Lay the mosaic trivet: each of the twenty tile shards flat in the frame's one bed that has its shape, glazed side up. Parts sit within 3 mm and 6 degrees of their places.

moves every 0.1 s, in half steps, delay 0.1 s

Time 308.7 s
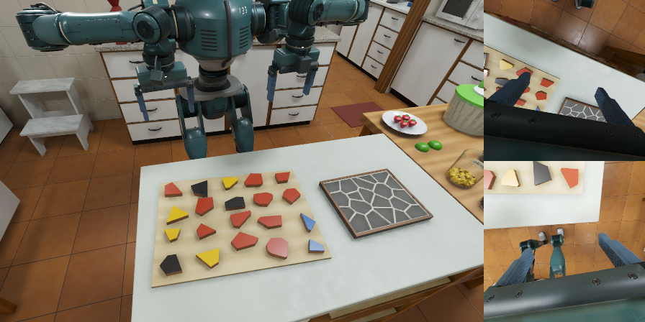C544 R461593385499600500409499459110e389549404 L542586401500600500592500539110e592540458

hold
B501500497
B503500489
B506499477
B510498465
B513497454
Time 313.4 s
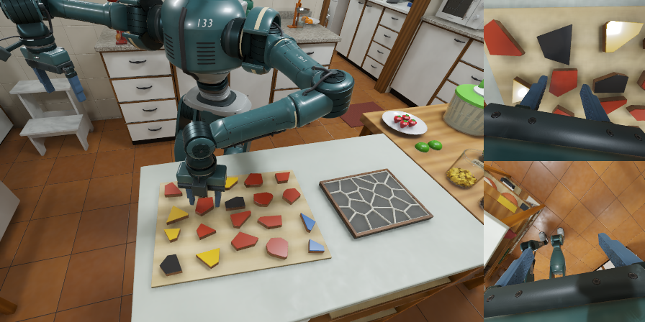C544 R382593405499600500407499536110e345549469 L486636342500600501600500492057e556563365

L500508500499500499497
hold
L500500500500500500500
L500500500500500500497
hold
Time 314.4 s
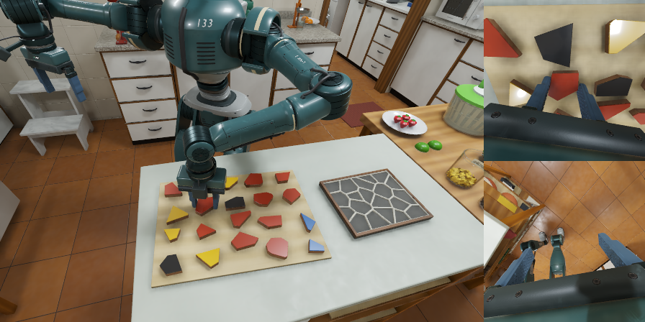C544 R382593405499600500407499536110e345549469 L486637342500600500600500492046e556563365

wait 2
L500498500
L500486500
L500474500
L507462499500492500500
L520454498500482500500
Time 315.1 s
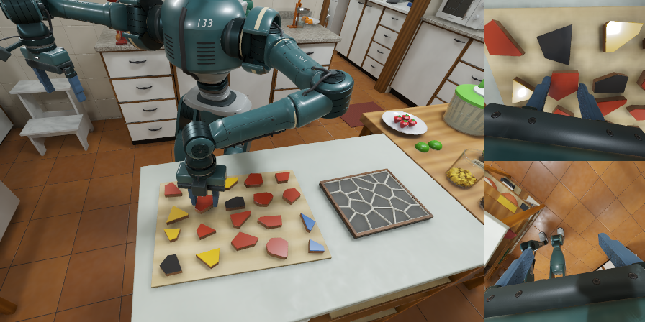C544 R382593405499600500407499536110e345549469 L487632342500600500600500494046e557561365

L537456495500466500500
L554466496500452500500
L571478493500438500500
L581488492500428500500
L582496491500424500500e557494540
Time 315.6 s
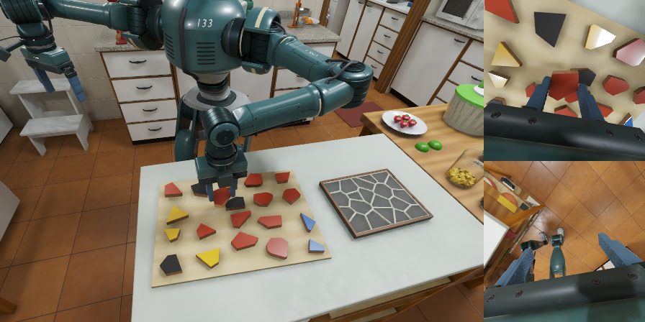C544 R382593405500600500407499536110e345549469 L500624340500600500594500534046e567559370

L582500491501422499500
L584500492501422499500
L586500492500422500500
L586500492499424499500
L585500491501424499500
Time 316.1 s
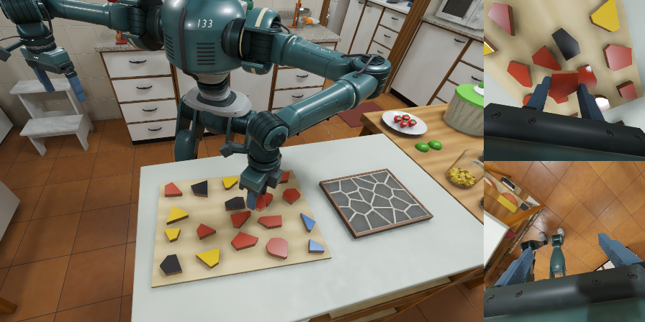C544 R382593405499600500407499536110e345549469 L525624337500600500542500591046e584560384

L582500491501422499500
L582500491500422500500
L585500491499424499500
L585500491500424497500
L585500491501422499500
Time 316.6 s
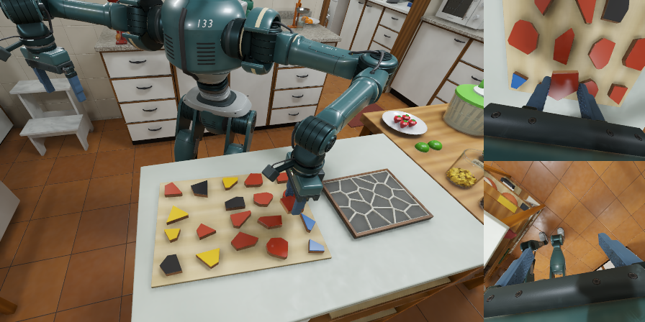C544 R382593405499600500407499536110e345549469 L545624335500600500479500598046e591561393

L585500491500422500500
L585500491500424500500
L582500491500424500500
L582502491501424499500
L585504491500422497500
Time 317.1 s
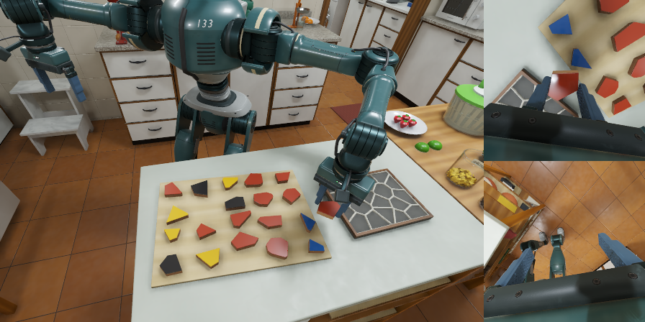C544 R382593405499600500407499536110e345549469 L569624332499600501416499555046e597561402

L585510491499422499500
L581516492499426499500
L562524493500446500500
L538526494500466500500
L517516498500484500500
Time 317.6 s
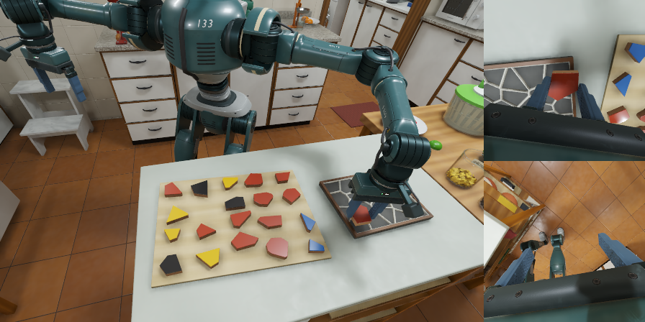C544 R382593405499600500407499536110e345549469 L587628330499600500400499504046e598562405

hold
L500500500
hold
L500502500499500499500
L504506502499500496500
L507512504499500496500
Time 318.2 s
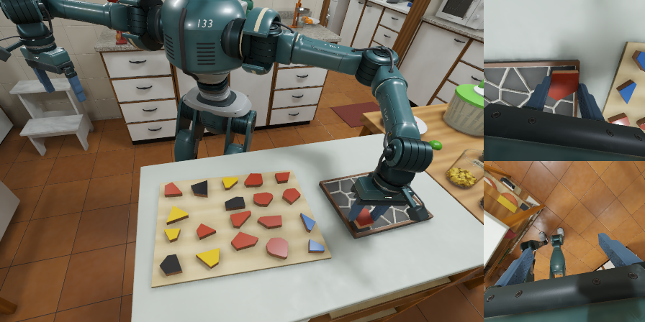C544 R382593405499600500407499536110e345549469 L588630330500600500400500499046e598562405

L506518503
L503520500
L500518500
L500516500
hold
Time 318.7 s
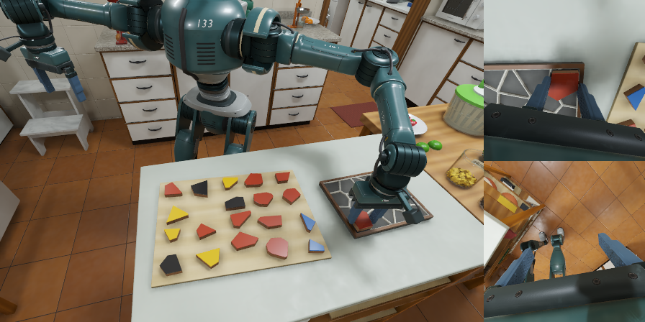C544 R382593405499600500407499536110e345549469 L589634331502600499400502499046e598562404

L500504500500500500506
hold
hold
hold
L500498500
L500488500
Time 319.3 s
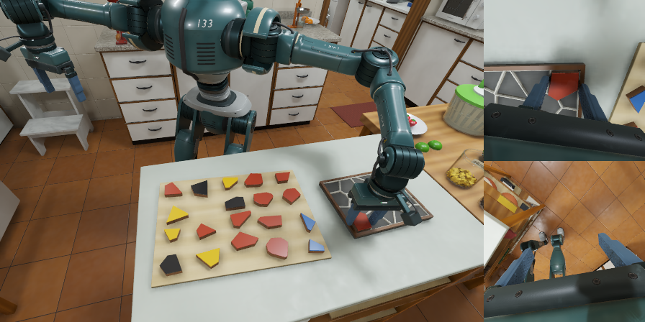C544 R382593405499600500407499536110e345549469 L589636331502600499400502499052e598562404

L497478500
L487470501
L473468504500498500512
L447472509500496500500
L422478514500496500500
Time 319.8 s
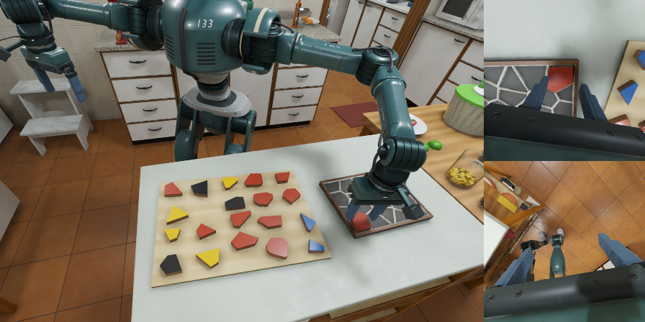C544 R382593405499600500407499536110e345549469 L585629331502600499400502498060e598562405

L396486516500494500500
L382494518501494501500
L376498518501494501500
L375500520501492501500
L375500520501492501500
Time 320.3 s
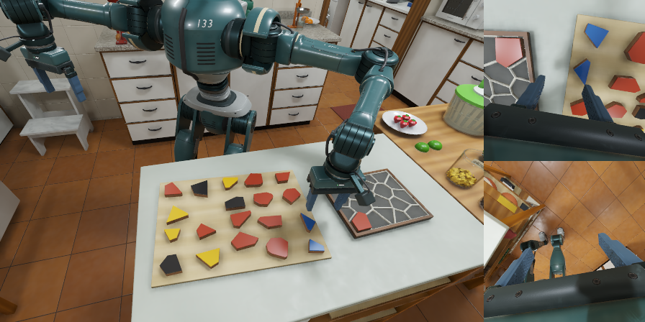C544 R382593405499600500407499536110e345549469 L556627336501600499400501493064e595562399

L376500518501494501500e466500444
L376500518501494501500e456498437
L376502518501492501500e451496434
L375508520501492501500e442502433
L381512517500494500500
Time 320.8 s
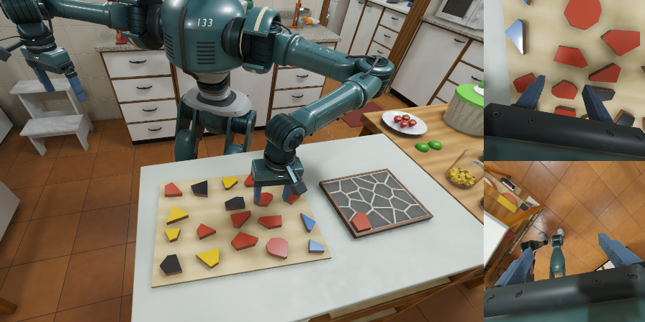C544 R382593405499600500407499536110e345549469 L523627341501600500401501486064e582562382

L411516513500496500500
L443518510500496503500
L474512505
hold
L501502499500500500500
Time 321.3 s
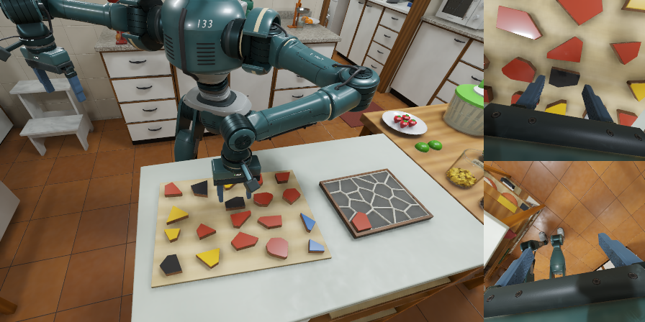C544 R382593405499600500407499536110e345549469 L505631344500600500402500483064e574564375

hold
hold
L501510499
L501520499499502499500
L503528500
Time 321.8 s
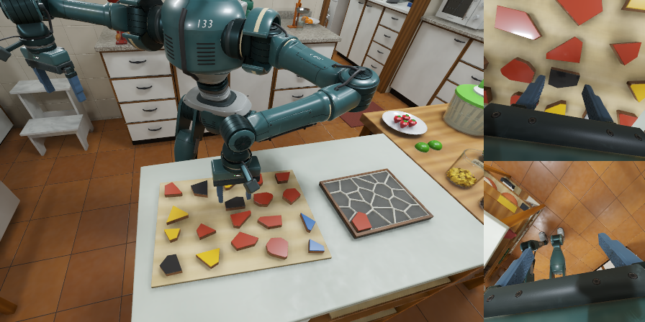C544 R382593405499600500407499536110e345549469 L506631344500600500402500482064e574564375

L501530499
L501520499
L500508500500500500497
hold
L500500500500500500497
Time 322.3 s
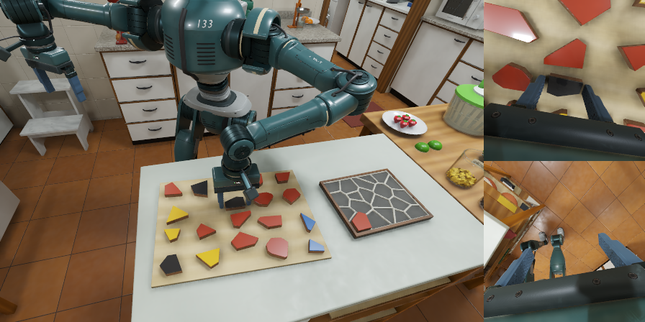C544 R382593405499600500407499536110e345549469 L506637343501600499401501483061e573566375

hold
L500500500500500500497
hold
L500500500500500500497
hold
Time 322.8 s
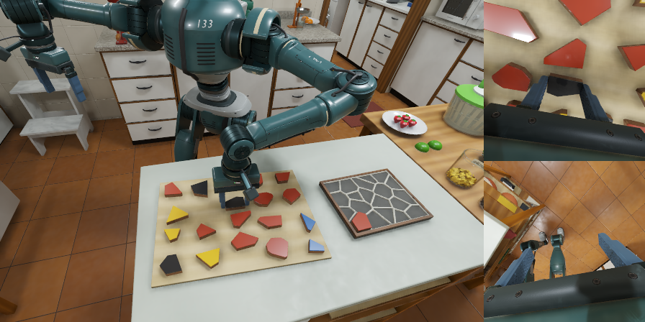C544 R382593405499600500407499536110e345549469 L506637343501600499401501483054e573566375

L500500500500500500497
hold
L500498500
L500486500
L501474501
L511460500
L528454498
